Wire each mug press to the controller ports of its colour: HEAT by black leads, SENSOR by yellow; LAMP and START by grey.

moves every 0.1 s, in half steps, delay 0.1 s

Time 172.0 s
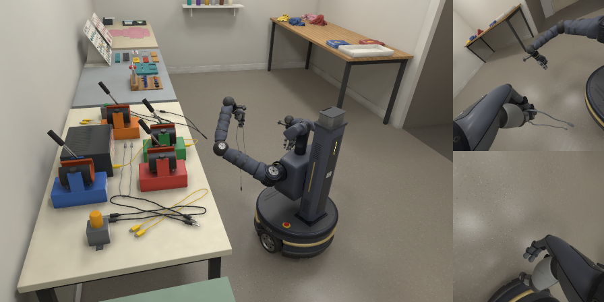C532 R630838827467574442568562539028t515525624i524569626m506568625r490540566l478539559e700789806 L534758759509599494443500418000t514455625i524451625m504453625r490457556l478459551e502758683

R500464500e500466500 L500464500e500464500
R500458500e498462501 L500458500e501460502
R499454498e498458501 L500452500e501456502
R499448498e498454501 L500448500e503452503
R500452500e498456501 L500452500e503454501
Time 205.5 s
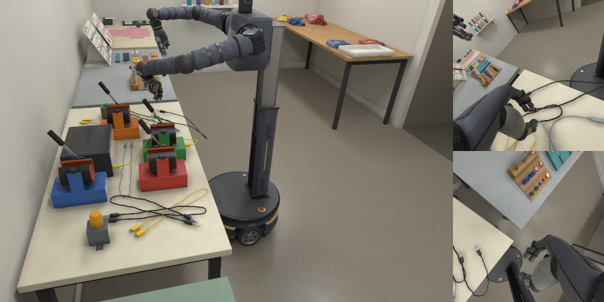C532 R409646776538574445494562579028t515525624i524569626m506568625r490540566l478539559e458596829 L412688695503600491475492403018t516468623i523436624m506435624r490460565l479461559e459617630

L540464417490564513500i501494502m500494502r500500501
L542466416491564515500r500500502l500500502
L540466417494562516500
L540464417496562515500
L540464415497564514500
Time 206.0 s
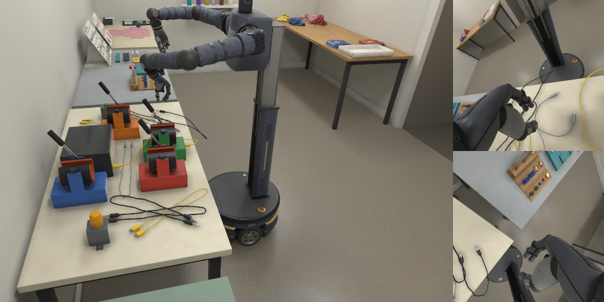C532 R409646776539574445495562579028t515525624i524569626m506568625r490540566l478539559e458596829 L422679673482598489428479433027t515474624i524432626m506432625r490460566l478461560e464608614

L539466413498564516500
L539466413500562515500
L539464413502562514500
L539464413505564515500
L539466413506564515500
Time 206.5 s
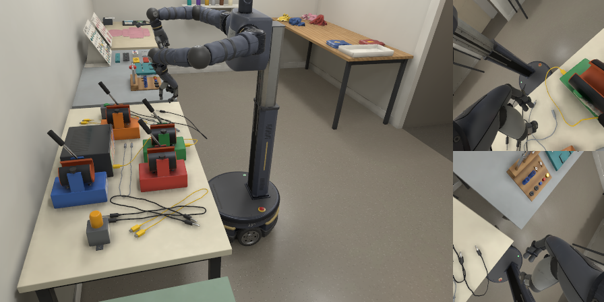C532 R409646776539574445495562579028t515525624i524569626m506568625r490540566l478539559e458596829 L431669650465594505407466483027t515474624i524432626m506432625r490460566l478461560e477600596

L536466412507562512500
L534464413509562511500
L534466413511562510500
L534468413513562510500e588486457
L532466414515562509500e583488466
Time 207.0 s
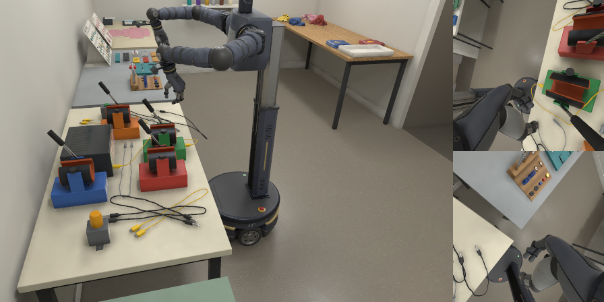C532 R409646776539574445495562579028t515525624i524569626m506568625r490540566l478539559e458596829 L441659628466587535417454532027t515474624i524432626m506432625r490460566l478461560e499595580

L531466417514564507500e576492474
L531466417513564505500e564496481
L530466417514562503500e555494487
L529470420515560500500
L525472428513554501500
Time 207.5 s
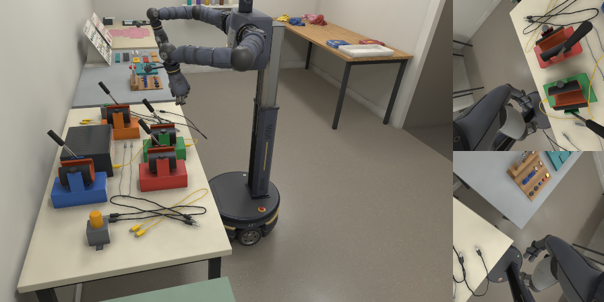C532 R410646776539574445495562579028t515525624i524569626m506568625r490540566l478539559e458595829 L451650606490579561448443564027t515474624i524432626m506432625r490460566l478461560e519593573

L518478446509542500500
L512486467506528499500
L505492487504514498500
L501498497
hold
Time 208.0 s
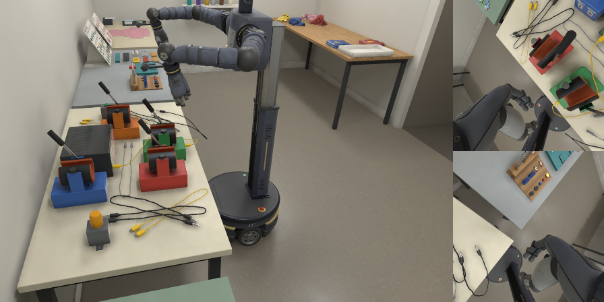C532 R409645776538574445494562579028t515525624i524569626m506568625r490540566l478539559e458596829 L455645596508574567467438572027t515474624i524432626m506432625r490460566l478461560e524593572

L500500500
hold
B506500503
B517500509
B530500517
L489506496500500500500 B541501523
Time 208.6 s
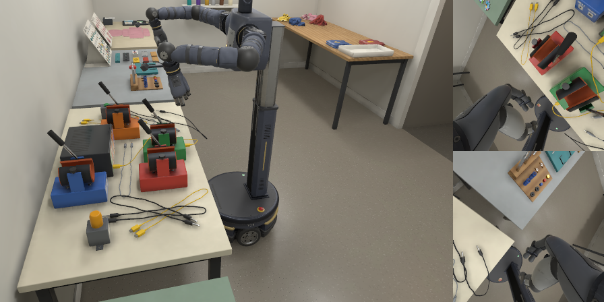C532 R405645773539574445493562578028t515525624i524569626m506568625r490540566l478539559e449596825 L454644594506574567467438571027t515474624i524432626m506432625r490460566l478461560e520593570

B551501529
R493502494 B558502532
B562502534
L502500499 B564502535
B564502534
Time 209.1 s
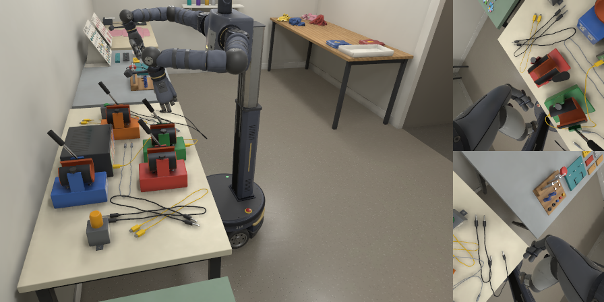C532 R373646751545574450485562577028t515525624i524569626m506568625r490540566l478539559e416596809 L440645577499574567459439568027t515474624i524432626m506432625r490460566l478461560e511593562

L502500499 B562502533
B557502530
B549501526
B539501521
L506496504 B528501516
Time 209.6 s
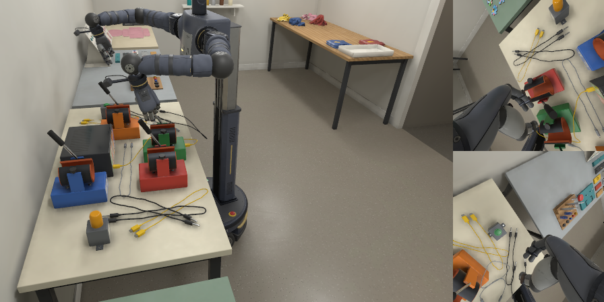C532 R339646721551574456476562575028t515525624i524569626m506568625r490540566l478539559e375596784 L426646556492574567451438562027t515474624i524432626m506432625r490460566l478461560e499593550

B517501510
L504496505
hold
hold
hold
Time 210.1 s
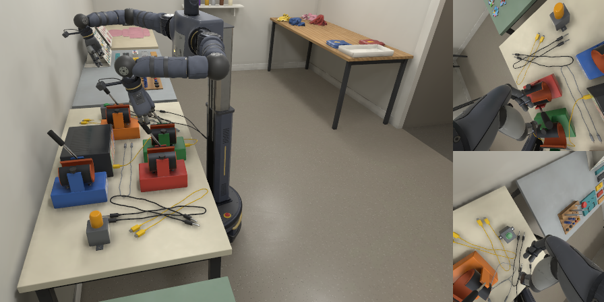C532 R332646713552574457474561574028t515525624i524569626m506568625r490540566l478539559e365596777 L424645551489574566450438561027t515474624i524432626m506432625r490460566l478461560e496593547

hold
hold
hold
hold
hold
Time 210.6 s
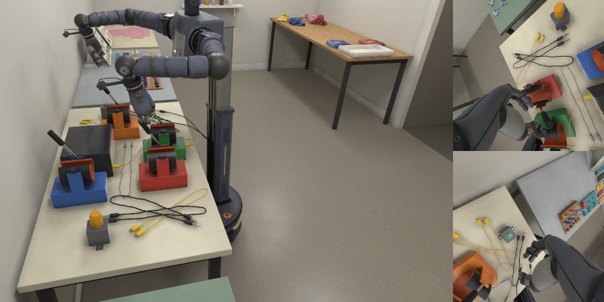C532 R332646712552574457474562574028t515525624i524569626m506568625r490540566l478539559e365596777 L424645551489574566450438561027t515474624i524432626m506432625r490460566l478461560e496593547

R501500502
R497508497501500502500 B500500500
R492524492505504507500
R486546489511506515500
R479572483516510521500
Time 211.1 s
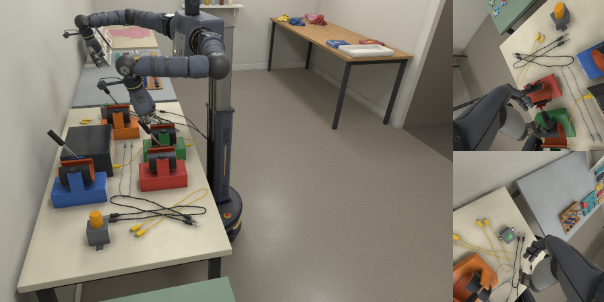C532 R331648712550576458473560575028t515525624i524569626m506568625r490540566l478539559e365596776 L424645551489574566450438561027t515474624i524432626m506432625r490460566l478461560e496593547

R475590478520512526500
R472600475523514529500
R471604473523514529500
R471604473523514529500
R470604476524514531500e469534428
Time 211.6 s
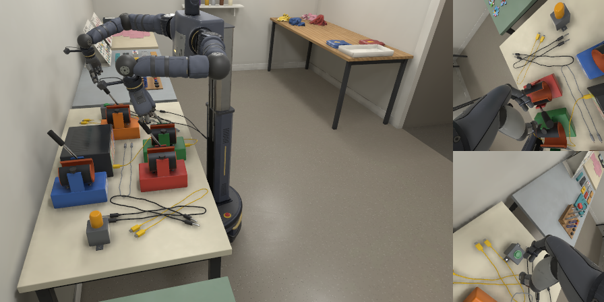C532 R323675706524593471471535589028t515525624i524569626m506568625r490540566l478539559e357605764 L424645551489574566450438561027t515474624i524432626m506432625r490460566l478461560e496593547

R470604476526514530500e472538421
R471600473525514528500e478548414
R474596474523514527500e486556412
R478582479521512524500
R483560486516508517500
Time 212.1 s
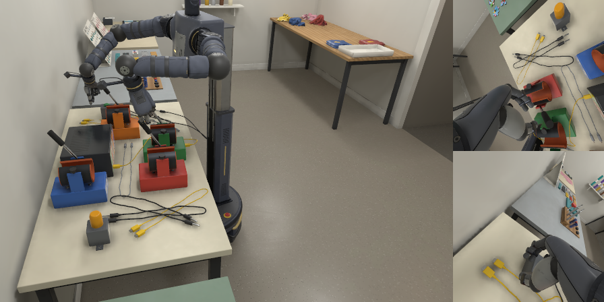C532 R314700701499599490476510597028t515525624i524569626m506568625r490540566l478539559e352615745 L424645551489574566450438561027t515474624i524432626m506432625r490460566l478461560e496593547

R490536491508504509500
R497516499502502506500
R501502502
R500498500500500500500
hold
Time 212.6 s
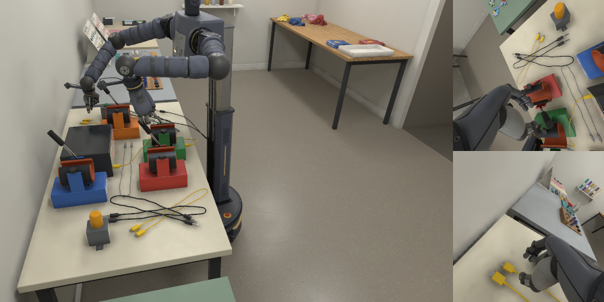C532 R312709699489599498480500598028t515525624i524569626m506568625r490540566l478539559e352621736 L424645551489574566450438561027t515474624i524432626m506432625r490460566l478461560e496593547

hold
hold
hold
R492514501
R481530502500502500500
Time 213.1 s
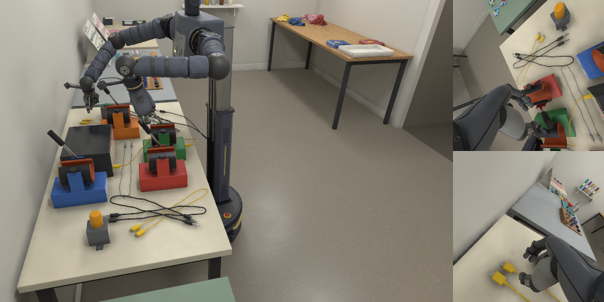C532 R312709699490599498480500598028t515525624i524569626m506568625r490540566l478539559e352621736 L424645551489574566450438561027t515474624i524432626m506432625r490460566l478461560e496593547

R476540500
R478544499500502500500
R485540500
R494532502
R498524505
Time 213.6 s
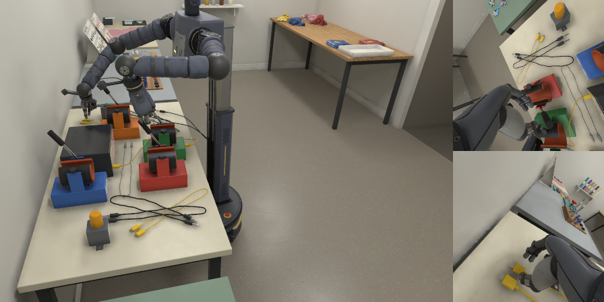C532 R306719699490600498481500598028t515525624i524569626m506568625r490540566l478539559e354627729 L424645551489574566450438561027t515474624i524432626m506432625r490460566l478461560e496593547

R500518509
R499514507
R499512507i500495500m500496500
R500510504i500494500m500495500
Ri500494500
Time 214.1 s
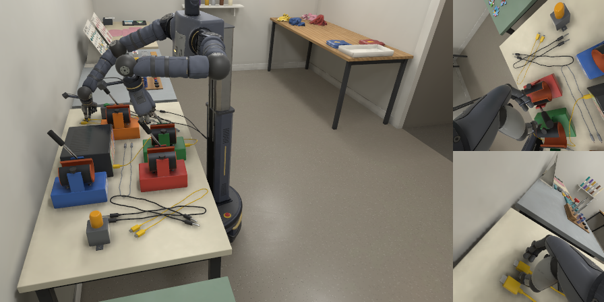C532 R306724701490599498481500598026t515525624i524566626m506567625r490540566l478539559e355630728 L424645551489574566450438561027t515474624i524432626m506432625r490460566l478461560e496593547

Ri500494500m500496501
Ri500494500m500496501
Ri500494499m500496500
R501506497i500496500m500495500
Rm500495500
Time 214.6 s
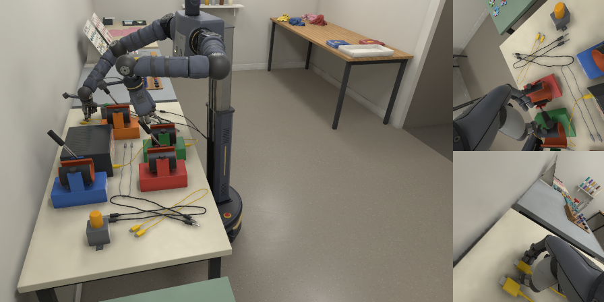C532 R306724701490599499481499598019t515525624i524558626m506561625r490540566l478539559e355630728 L424645551489574566450438561027t515474624i524432626m506432625r490460566l478461560e496593547

R501504497t500502500m500501501
Rt501513497i499494497m499498498r500500499l501500499
Rt502524493i497489495m499493496r500500497l501500497
Rt504531489i497485493m499488494
Rt504528489r500500497
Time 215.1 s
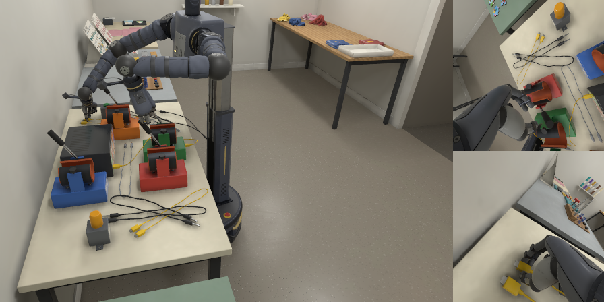C532 R306725700490599498481500598013t514528624i524556625m506557624r490540565l479539558e355630727 L424645551489574566450438561027t515474624i524432626m506432625r490460566l478461560e496593547

R501500502t504529489i497484493m499487494r500500497l501500498
R501484502l501501498
R500466500r500500497l500500498
R499446492l500500498
R499438487r500501497l500500498
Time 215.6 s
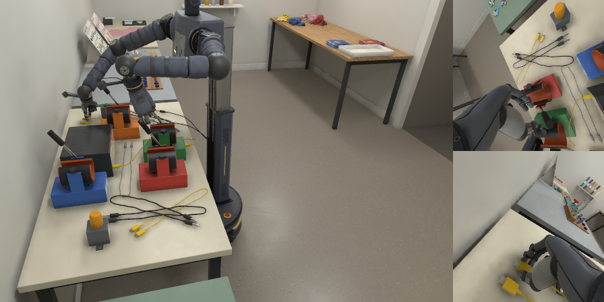C532 R306721700490599498481500598012t514529624i525555625m504556624r490540560l479540555e354628729 L424645551489574566450438561027t515474624i524432626m506432625r490460566l478461560e496593547

R500448485
R499466487
R499484492r500501498l500501499
hold
hold
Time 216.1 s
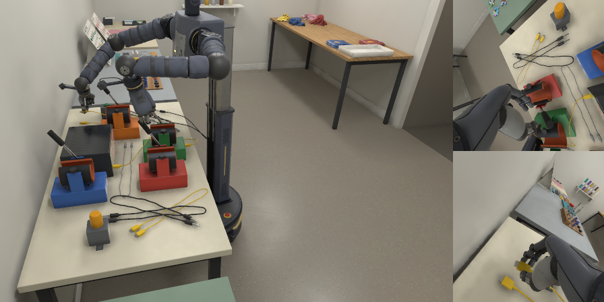C532 R306710697490599498481500598012t514529624i525555625m504556624r490541558l479540552e352622731 L424645551489574566450438561027t515474624i524432626m506432625r490460566l478461560e496593547

Ri495484493r499501499l500501499
hold
R501498502 B500500501
R502498504 L502500499 B500500502
R501500506500502500500 L506500498 B500500504
R501500506 L508500499500498500500 B500500506
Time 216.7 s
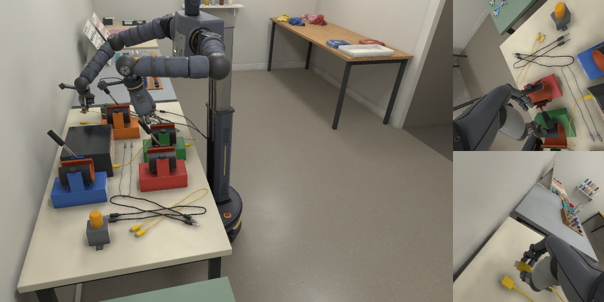C532 R306710697490599498481500598012t514529624i525555625m504556624r490542556l478542551e352622731 L425645551489574566449438560027t515474624i524432626m506432625r490460566l478461560e497593547

R501500508 L510500498 B500500508
R501498513500502500500 L509500496500498500500 B500500510
R501500517 L507500497 B500500511
R502500519500504500500 L508500499500498500500 B500500513
R502500525500504500500 L506500499 B500500514
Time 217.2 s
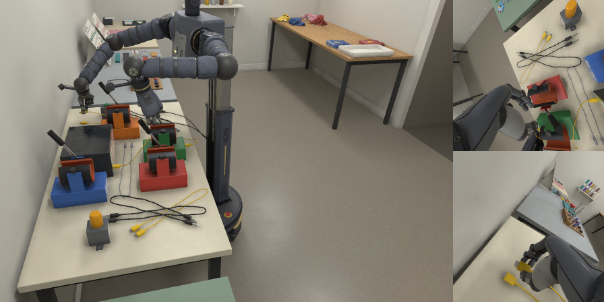C532 R306710695490599498480500598012t514528624i525555625m504556624r489542556l478542551e351622730 L431645549486574566447438558027t515474624i524432626m506432625r490460566l478461560e503593548

R502500530500506500500 L506498499 B500500515
R502500534500506500500 L506498499 B500500516
R502500534500506500500 L506500499500498500500 B500500518
R503500538500506500500 L506500498 B500500519
R502500540500506500500 L506500498 B500500520
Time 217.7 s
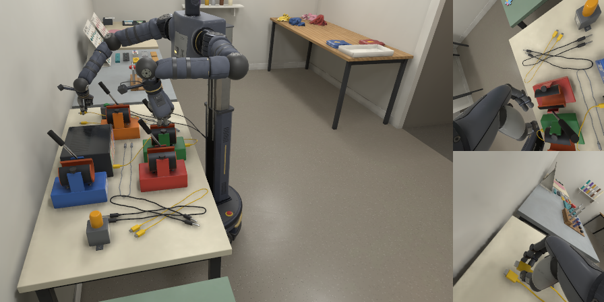C532 R305710693490599498479500598012t514528624i525555625m504556624r489542556l478542551e348621729 L441645546481574564442438554027t515474624i524432626m506432625r490460566l478461560e513593551

R503500542500508500500 L506500499 B500500521
R503500547500508500500t505530488i495483492r500501500 L506500499500498500500 B500500522
R504500549500508500500 L504500500 B500500523
R503498551500508500500 L504500500 B500500523
R503498553500510500500 B500500524
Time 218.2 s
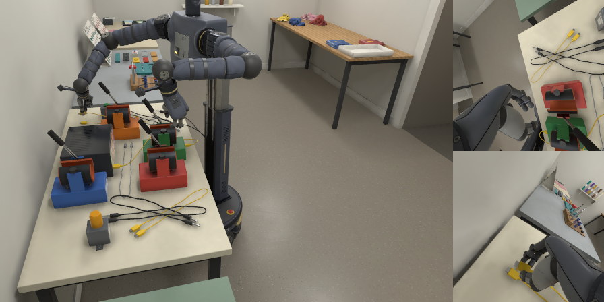C532 R305710691490599497478500597012t514529624i525555625m504556624r490543556l478542551e346619728 L454645544475574563438438548027t515474624i524432626m506432625r490460566l478461560e525594555

R502500556500510500500 B500500524
R502500554502510499500 L502498499 B500500524
R502500556502510499500 B500500524
R502500556500510500500 L502500499 B500500525
R502500556500510500500 L503500501 B500500525
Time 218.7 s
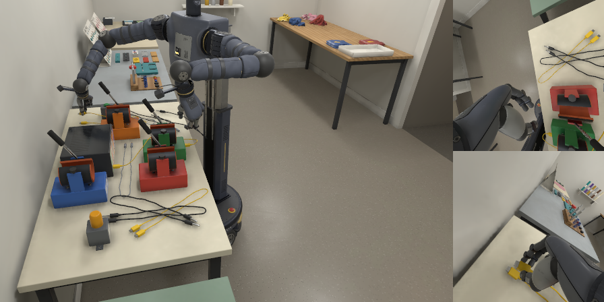C532 R305710691490599498478500598012t514529624i525555625m504556624r490543556l478542551e343617727 L468645542470574560434438542027t515474624i524432626m506432625r490460566l478461560e537594560

R504500555500508500500 B500500524
R503500557500510500500 B500500524
R502500560500510500500 L498500501 B500500524
R502498556500510500500 B500500523
R504498555500508500500 L497500499 B500500522
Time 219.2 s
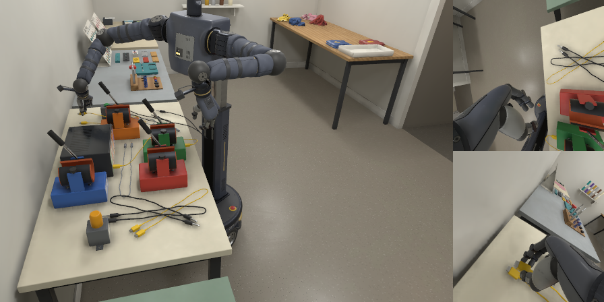C532 R305710691490599498478500598012t514529624i525555625m504556624r490543556l478542551e340614725 L482645543464574557430438535027t515474624i524432626m506432625r490460566l478461560e550594568

R503500553500508500500 L497500499 B500500522
R502500554500510500500 B500500521
R503500551500510500500i495482492 L498500501 B500500520
R502500549500508500500 L496500500 B500500519
R502500545499508498500t505531488i493482491m501487493 L494500501500502500500 B500500518
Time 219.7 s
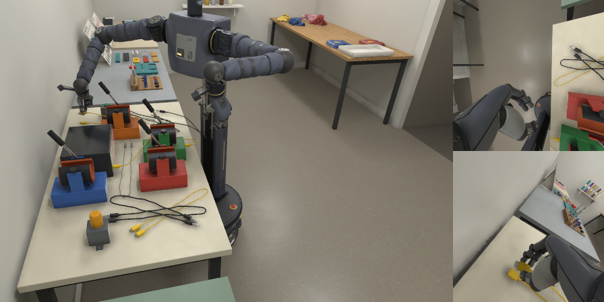C532 R305710692489599498478500598012t514528624i528553625m504557624r490543556l478542551e339612725 L492645544460574554427438530027t515474624i524432626m506432625r490460566l478461560e557594573

R502500545501508497500t504523492i491485493m502490495 L493500499 B500500516
R503500542502508499500t504523493i492490497m501490496 L493500499 B500500515
R501500539500506500500 L493500499 B500500513
R502500534500506500500i496488496 L494500501500502500500 B500500512
R502498534500506500500 L496500500 B500500510
